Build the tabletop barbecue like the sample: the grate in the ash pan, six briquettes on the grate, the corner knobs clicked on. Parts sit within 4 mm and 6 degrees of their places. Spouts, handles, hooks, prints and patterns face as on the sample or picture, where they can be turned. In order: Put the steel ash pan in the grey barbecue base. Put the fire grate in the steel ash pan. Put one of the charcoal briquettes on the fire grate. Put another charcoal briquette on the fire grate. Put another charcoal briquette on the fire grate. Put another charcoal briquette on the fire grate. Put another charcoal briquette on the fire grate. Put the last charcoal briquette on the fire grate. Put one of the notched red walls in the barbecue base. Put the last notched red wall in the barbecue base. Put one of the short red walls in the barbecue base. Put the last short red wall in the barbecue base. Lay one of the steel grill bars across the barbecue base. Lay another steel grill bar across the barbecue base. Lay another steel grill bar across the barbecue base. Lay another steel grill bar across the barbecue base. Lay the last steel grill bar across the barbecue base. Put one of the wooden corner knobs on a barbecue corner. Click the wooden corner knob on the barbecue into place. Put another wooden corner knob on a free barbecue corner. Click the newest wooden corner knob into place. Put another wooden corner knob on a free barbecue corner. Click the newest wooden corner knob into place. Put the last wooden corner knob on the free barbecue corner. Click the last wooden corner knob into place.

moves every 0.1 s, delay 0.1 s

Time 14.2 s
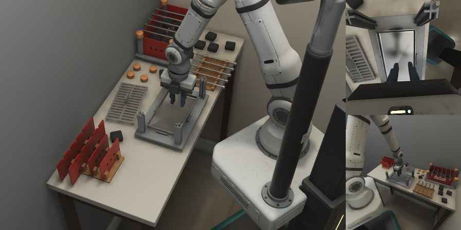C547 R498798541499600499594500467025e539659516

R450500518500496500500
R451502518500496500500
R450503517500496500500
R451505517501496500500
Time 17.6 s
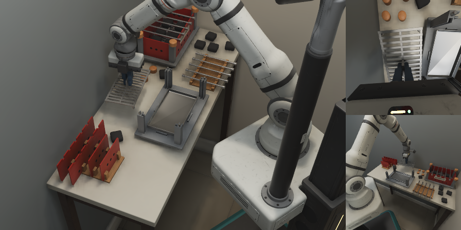C547 R462784554499600500597501474006e529666517

R536465487500503500500
R541473484499503499500
R545485483499503499500
R546497483500502500500
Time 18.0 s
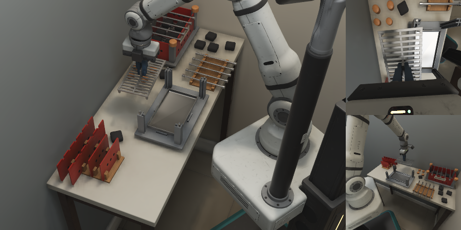C547 R478771548499600500595501469006e544654510

R544512483500502500500
R539525485500503499500
R528537489500503499500
R518541493500503500500
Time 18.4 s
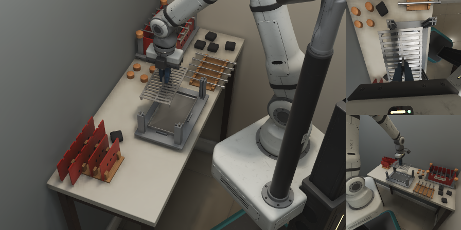C547 R496778542500600500594501466006e549652508

R510534496
R504523499500501500500
R501511500
R500503500
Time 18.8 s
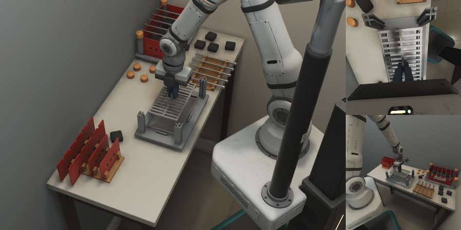C547 R499792540500600500593500463006e543655512

hold
hold
hold
R500511500499500500500
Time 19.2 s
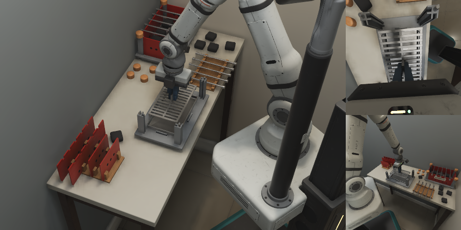C547 R499792540500600500593501463006e543656512

R501522500
R501523500
R500517500
R500513499
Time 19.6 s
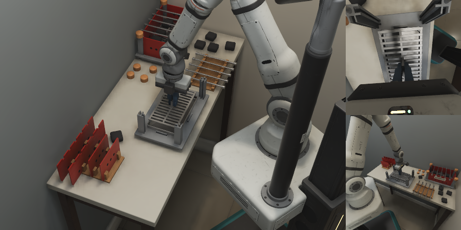C547 R499801540500600499593500463006e537660517

R500511500
R501506500
hold
hold
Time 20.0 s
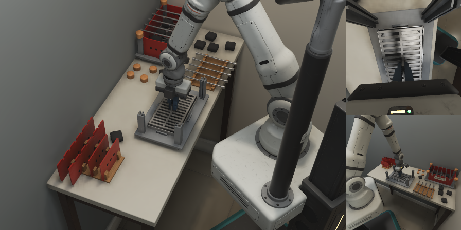C547 R499805540500600500593500463006e534662518

hold
R500500500500501500540
R500500500500500500540
R500499500500500499540
R500499500499500500540
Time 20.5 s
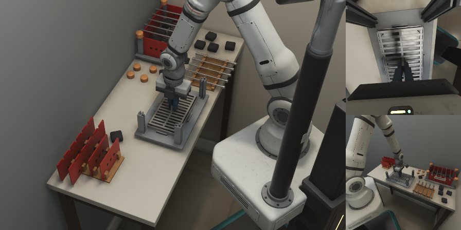C547 R499805540500600500593500463014e534662518

R500500499499500500538
R500500500500500500500
R500500500
hold
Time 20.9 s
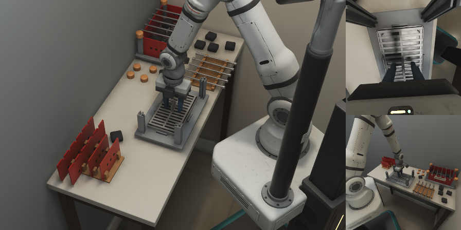C547 R499805540500600499593500463050e534662518

hold
hold
R500498500
R500487500
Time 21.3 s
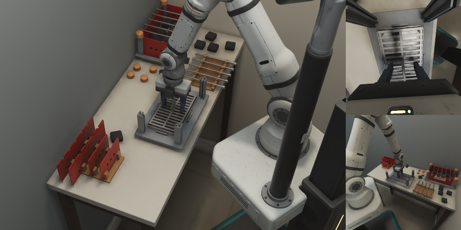C547 R499805540500600499593500463056e534662518

R500475501500499500500
R503465506500494500500
R507462514500488500500
R511468526500484500500
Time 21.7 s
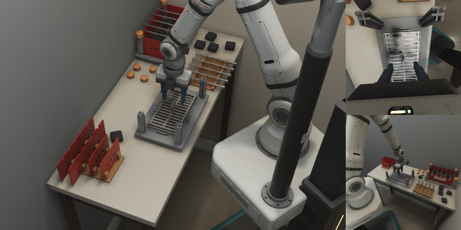C547 R501791543500600500596500472056e544655514

R515477536500482500500
R518486541500481500500
R519491543500481500500
R519495544500481500500
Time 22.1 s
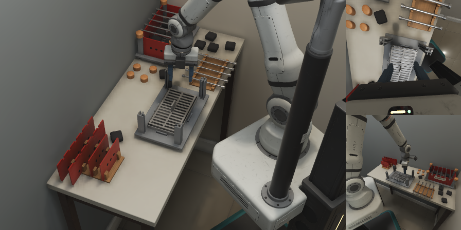C547 R508784560499600499600501499056e552654518

R519498544500481499500
R519501544501481499500
R518502544501481500500
R518503544501481500500
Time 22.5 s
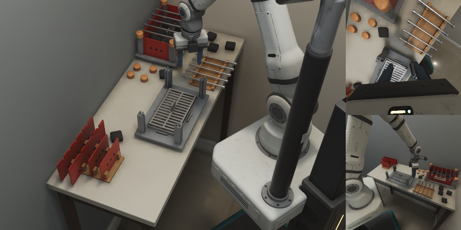C547 R516784579500600499596500527056e554657528

R519505544500481500500
R519507544500481500500
R519508544501481500500
R518509543501481500500
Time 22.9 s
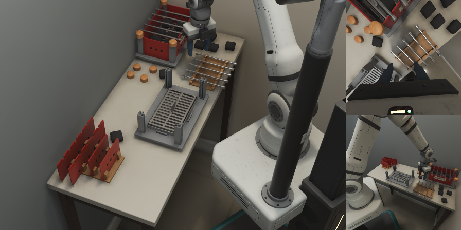C547 R524786598500600499585501553056e556663539

R518510543501481500500
R518512543501481500500
R518514542501481500500
R518516541500481500500
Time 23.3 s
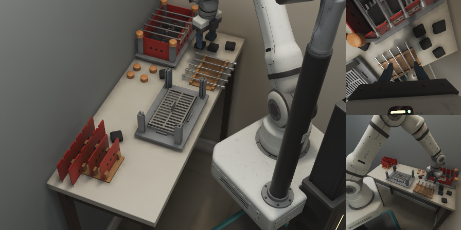C547 R532792617499600500567500575056e558671551

R517518540500481500500
R515523537501481500500
R514526532501482500500
R510524522501486500500
